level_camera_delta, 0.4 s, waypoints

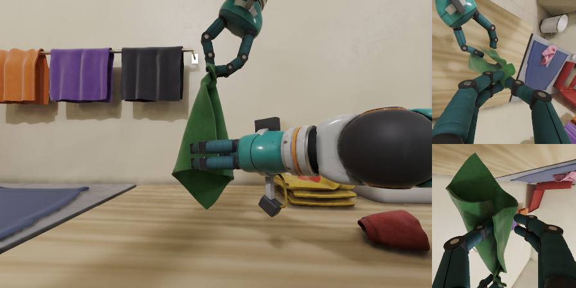R -11 19 334, -72 6 70, -70 1 -72, 34, tips 0 -26 145, 12 25 146, -12 25 147. L -1 -152 369, -46 89 -4, -87 -46 -16, 0, tips 0 9 145, 12 -7 145, -12 -7 145. Base. Head 6 0. Camera 956, 0 0 100, 100 0 0

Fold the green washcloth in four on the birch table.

R493499502500501501490t500506500i500493500m500493500 L500500500500500499500t500488494i500508497m500508497 B500500500
